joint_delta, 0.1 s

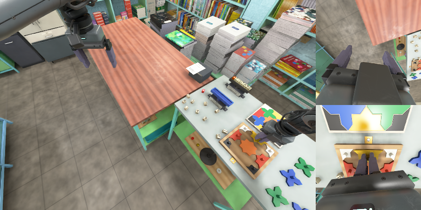R joints -27 130 -11 109 -38 20 -8, 386 -516 840, 1 0 -100, -73 -68 0, 11. L joints 134 4 -146 53 -84 63 119, 604 214 1128, 0 0 -100, 0 -100 0, 94. Torso joints 540. Base. Camera 229 -1 1419, 53 -1 -85, -2 -100 0

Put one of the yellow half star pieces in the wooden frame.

R493498503498502496500490 B500500500
